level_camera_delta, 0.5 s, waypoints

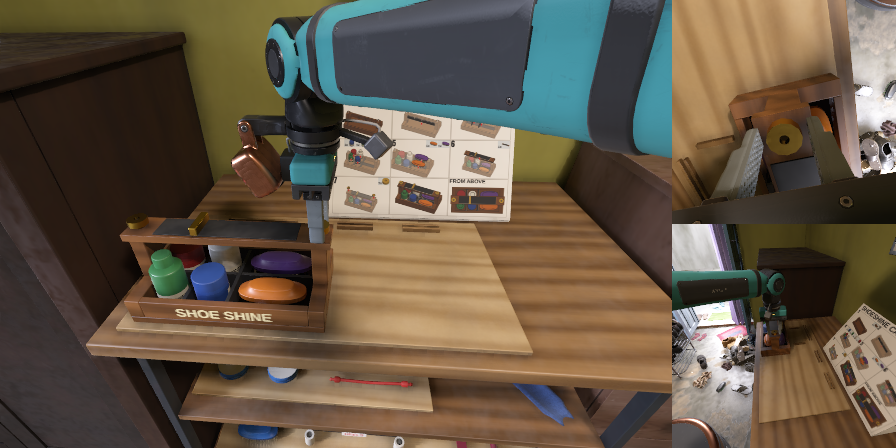R -28 284 424, 0 100 0, -9 0 -100, 41. Camera 1245, -1 55 83, 100 1 0

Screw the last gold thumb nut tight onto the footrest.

R500499500500489500460
